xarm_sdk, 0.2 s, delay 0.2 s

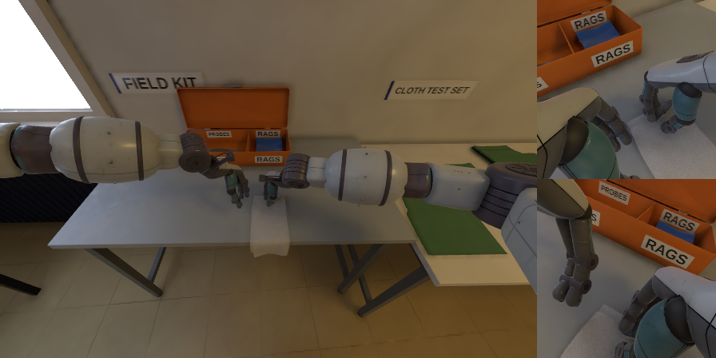R 681 -1 847, -15 21 -97, 98 13 -13, 14, tips 22 42 152, 30 76 154, 6 77 154. L 642 99 903, -36 -29 -89, -93 17 32, 45, tips 22 -25 153, 30 -91 154, 6 -91 154. Base. Head 0 45. Camera 196 0 1447, 71 0 -71, 0 -100 0
right.set_servo_cartesian([681.1, -0.8, 846.6, -172.6, -13.2, 96.0])
right.set_gripper_position(102)
right.move_thumb(21.8, 41.6, 152.4)
right.move_index(29.6, 75.7, 153.9)
right.move_middle(5.9, 76.7, 154.1)
left.set_servo_cartesian([641.6, 98.6, 903.3, 160.2, -19.6, -93.4])
left.set_gripper_position(324)
left.move_thumb(21.6, -25.1, 152.9)
left.move_index(29.7, -90.8, 154.4)
left.move_middle(6.1, -91.0, 154.5)
base.move(0.0, 0.0, 0.0)
head.move(0.1, 45.1)

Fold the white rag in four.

right.set_servo_cartesian([681.1, -0.7, 846.7, -172.6, -13.2, 96.0])
right.set_gripper_position(78)
right.move_thumb(21.8, 39.8, 153.3)
right.move_index(29.6, 76.4, 154.5)
right.move_middle(5.8, 76.0, 155.1)
left.set_servo_cartesian([641.4, 98.7, 903.2, 160.2, -19.6, -93.4])
left.set_gripper_position(326)
left.move_thumb(21.4, -25.8, 153.0)
left.move_index(29.6, -90.4, 154.4)
left.move_middle(6.2, -90.8, 154.4)
base.move(0.0, 0.2, 0.0)
